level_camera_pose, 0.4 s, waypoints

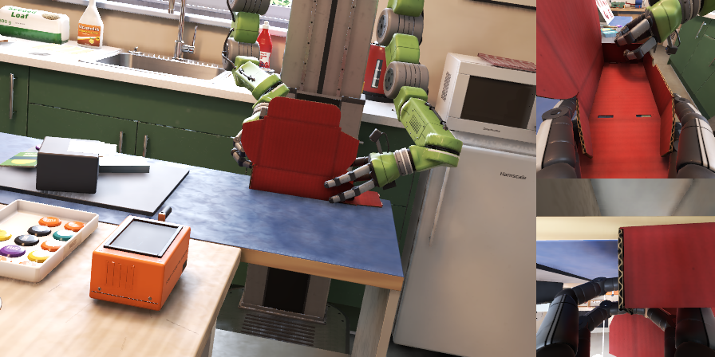R 25 407 1423, -8 53 -84, 100 0 -10, 5, tips 18 -7 127, 18 14 125, -18 7 129, -18 -4 128. L 212 425 1426, -89 45 8, 10 1 100, 121, tips 18 68 149, 18 -69 149, -18 -68 149, -18 66 150. Base. Camera 452, 4 29 96, 99 -14 0
R506602606492553416600500490005t500500500i500500500m500500500r500500500 L553606607411545508510501600121t500500500i500500500m500500500r500500500 B500500500

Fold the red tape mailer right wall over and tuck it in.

R506603606492553416600500490000t501516489i500482492m500472479r500526479 L553607607411545509510500600118t500499500i500503501m500502501r500498501
